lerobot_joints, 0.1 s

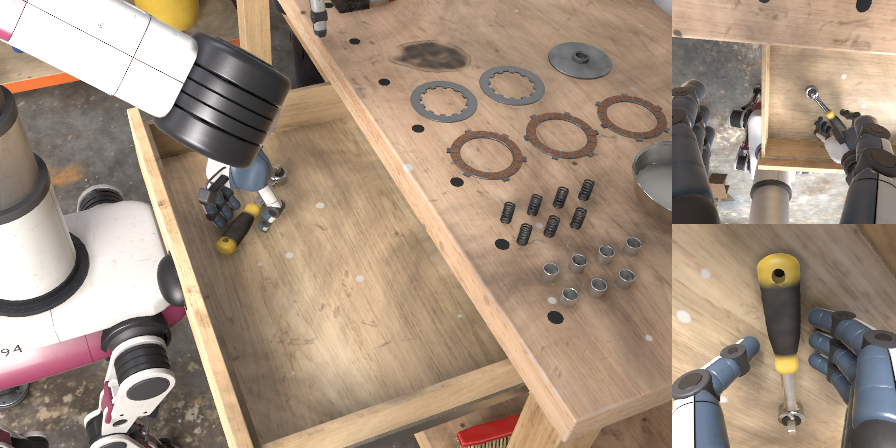R joints 64 36 64 101 -123 -57 -55, 378 -172 19, 0 0 -100, -71 71 0, 44, tips 0 -31 145, 23 30 147, 0 30 147, -23 30 147. L joints 109 -1 48 79 122 56 -28, 531 -12 274, 0 0 -100, 0 -100 0, 126, tips 0 76 145, 23 -74 147, 0 -74 147, -23 -74 147. Torso joints 316. Camera 199 -941 844, 27 63 -73, 93 -37 3
{"right_j1.pos": 64.1, "right_j2.pos": 35.8, "right_j3.pos": 64.4, "right_j4.pos": 100.7, "right_j5.pos": -123.4, "right_j6.pos": -57.4, "right_j7.pos": -55.1, "right_grip.pos": 35, "right_thumb_x.pos": 0.0, "right_thumb_y.pos": -31.5, "right_thumb_z.pos": 144.8, "right_index_x.pos": 23.0, "right_index_y.pos": 29.5, "right_index_z.pos": 146.6, "right_middle_x.pos": 0.0, "right_middle_y.pos": 30.2, "right_middle_z.pos": 146.9, "right_ring_x.pos": -23.0, "right_ring_y.pos": 30.1, "right_ring_z.pos": 146.6, "left_j1.pos": 109.3, "left_j2.pos": -0.6, "left_j3.pos": 47.8, "left_j4.pos": 79.2, "left_j5.pos": 122.4, "left_j6.pos": 55.7, "left_j7.pos": -28.0, "left_grip.pos": 100, "left_thumb_x.pos": 0.0, "left_thumb_y.pos": 75.8, "left_thumb_z.pos": 144.9, "left_index_x.pos": 23.0, "left_index_y.pos": -74.1, "left_index_z.pos": 146.5, "left_middle_x.pos": 0.0, "left_middle_y.pos": -74.1, "left_middle_z.pos": 146.5, "left_ring_x.pos": -23.0, "left_ring_y.pos": -74.1, "left_ring_z.pos": 146.5, "t1.pos": 315.5}

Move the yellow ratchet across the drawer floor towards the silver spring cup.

{"right_j1.pos": 64.0, "right_j2.pos": 35.9, "right_j3.pos": 64.5, "right_j4.pos": 100.7, "right_j5.pos": -123.7, "right_j6.pos": -57.4, "right_j7.pos": -55.0, "right_grip.pos": 34, "right_thumb_x.pos": 0.0, "right_thumb_y.pos": -29.4, "right_thumb_z.pos": 144.8, "right_index_x.pos": 23.0, "right_index_y.pos": 27.6, "right_index_z.pos": 146.5, "right_middle_x.pos": 0.0, "right_middle_y.pos": 27.8, "right_middle_z.pos": 146.9, "right_ring_x.pos": -23.0, "right_ring_y.pos": 28.2, "right_ring_z.pos": 146.5, "left_j1.pos": 109.3, "left_j2.pos": -0.5, "left_j3.pos": 47.8, "left_j4.pos": 79.2, "left_j5.pos": 122.4, "left_j6.pos": 55.7, "left_j7.pos": -28.0, "left_grip.pos": 100, "left_thumb_x.pos": 0.0, "left_thumb_y.pos": 75.8, "left_thumb_z.pos": 144.9, "left_index_x.pos": 23.0, "left_index_y.pos": -74.1, "left_index_z.pos": 146.5, "left_middle_x.pos": 0.0, "left_middle_y.pos": -74.1, "left_middle_z.pos": 146.5, "left_ring_x.pos": -23.0, "left_ring_y.pos": -74.1, "left_ring_z.pos": 146.5, "t1.pos": 315.3}
